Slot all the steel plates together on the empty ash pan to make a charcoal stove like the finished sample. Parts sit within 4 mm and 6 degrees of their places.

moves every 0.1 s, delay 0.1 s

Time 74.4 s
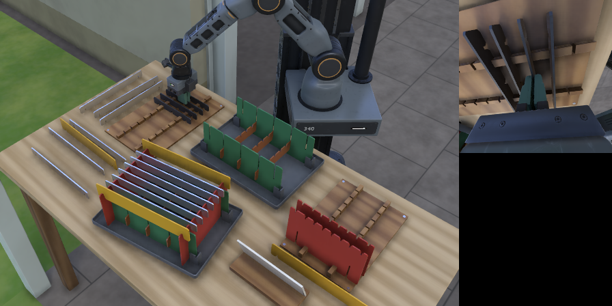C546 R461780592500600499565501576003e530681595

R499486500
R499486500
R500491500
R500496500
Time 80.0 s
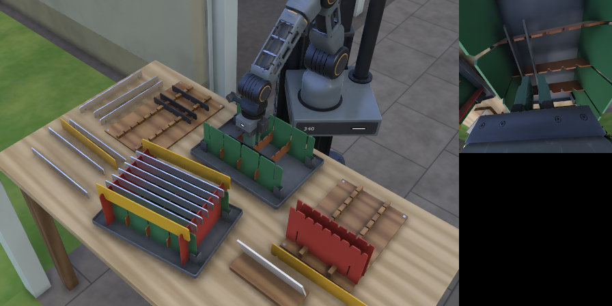C546 R518758521499600499565501576013e564666575

R494479509500500499523
R486492521
R479503533
R474509542
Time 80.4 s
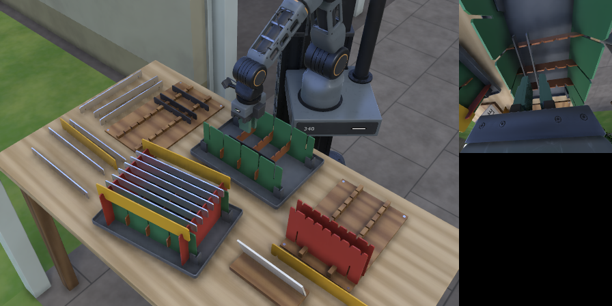C546 R514751527500600499565501576020e567664581

R472510546
R471510547
R471511547
R470511547
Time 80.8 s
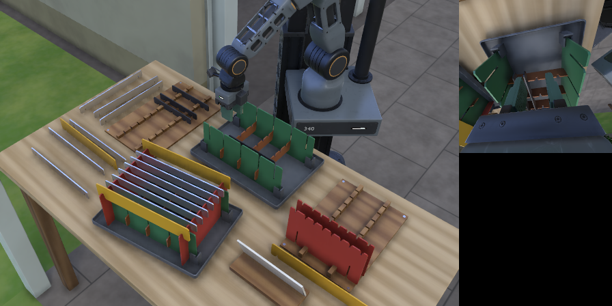C546 R502755546500600499565501576036e565664585

R470511547
R470511547
R471511547
R471511547
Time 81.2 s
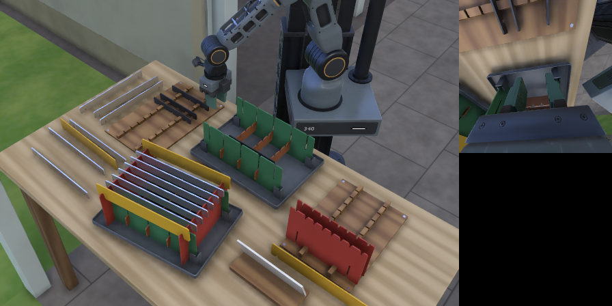C546 R489760567500600499565501576036e558665588

R471511547
R472510543
R475509537
R482507527
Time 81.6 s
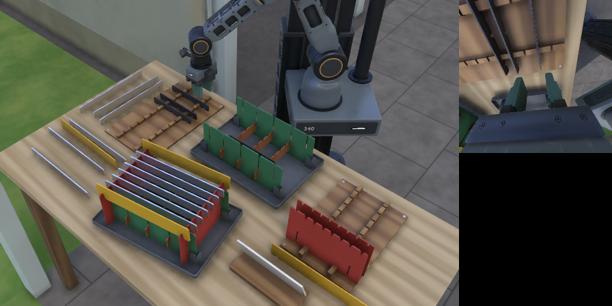C546 R478764586500600499565501576036e549668593

R488505518501500500500
R494502509
hold
hold
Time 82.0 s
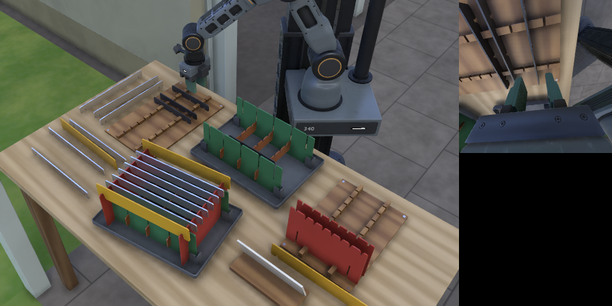C546 R473766592501600500565500576036e544671595

hold
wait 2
R496504503500500501480
R491510508
R486517512
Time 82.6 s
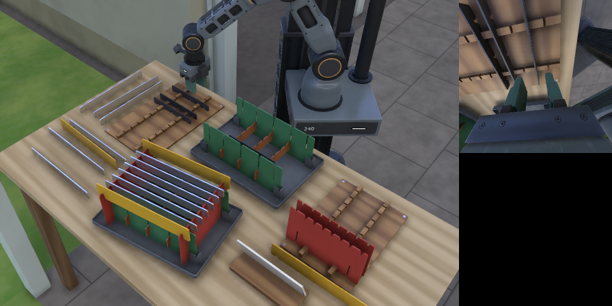C546 R473766593500600500565500576036e544671595

R485521513
R489522510
R494520505
R498516501
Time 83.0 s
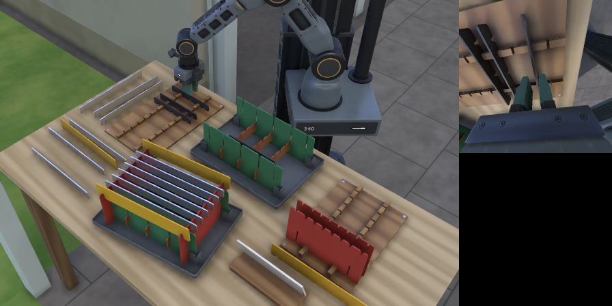C546 R467775598500600500565500576016e536676597

R499513500
R501508500
hold
hold
